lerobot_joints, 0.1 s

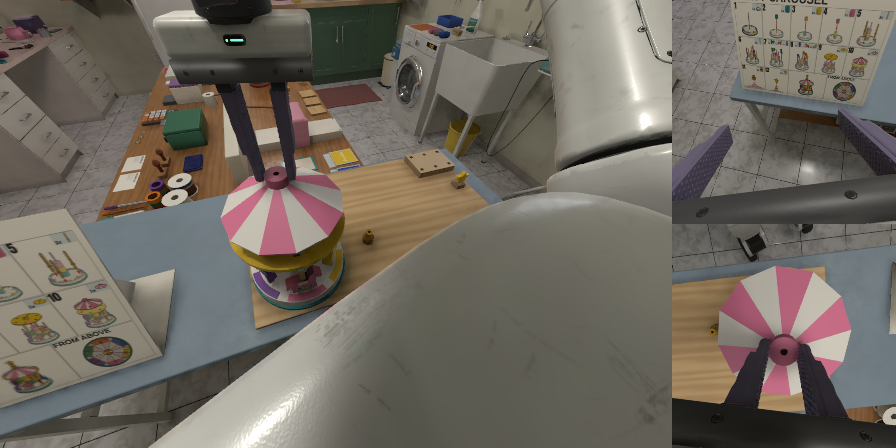R joints 127 35 -101 103 124 -94 -80, 392 -135 293, -3 2 -100, 56 83 0, 34. L joints 124 117 -52 137 117 -109 25, 234 420 351, 65 0 -76, 0 -100 0, 128. Torso joints 395. Base. Head -37 52. Camera 130 -46 498, 49 -38 -78, -61 -80 0
{"right_j1.pos": 127.3, "right_j2.pos": 35.4, "right_j3.pos": -100.8, "right_j4.pos": 103.1, "right_j5.pos": 123.7, "right_j6.pos": -94.3, "right_j7.pos": -79.8, "right_grip.pos": 27, "left_j1.pos": 124.5, "left_j2.pos": 117.0, "left_j3.pos": -52.3, "left_j4.pos": 137.0, "left_j5.pos": 116.8, "left_j6.pos": -109.5, "left_j7.pos": 25.5, "left_grip.pos": 100, "t1.pos": 395.2, "forward.pos": 0.0, "left.pos": 0.0, "turn_left.pos": 0.0, "pan.pos": -37.3, "tilt.pos": 51.6}

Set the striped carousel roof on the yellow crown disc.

{"right_j1.pos": 126.8, "right_j2.pos": 35.6, "right_j3.pos": -101.0, "right_j4.pos": 103.8, "right_j5.pos": 123.2, "right_j6.pos": -93.7, "right_j7.pos": -79.5, "right_grip.pos": 19, "left_j1.pos": 124.5, "left_j2.pos": 117.0, "left_j3.pos": -52.4, "left_j4.pos": 137.0, "left_j5.pos": 116.8, "left_j6.pos": -109.5, "left_j7.pos": 25.4, "left_grip.pos": 100, "t1.pos": 395.2, "forward.pos": 0.0, "left.pos": 0.0, "turn_left.pos": 0.0, "pan.pos": -37.2, "tilt.pos": 51.6}
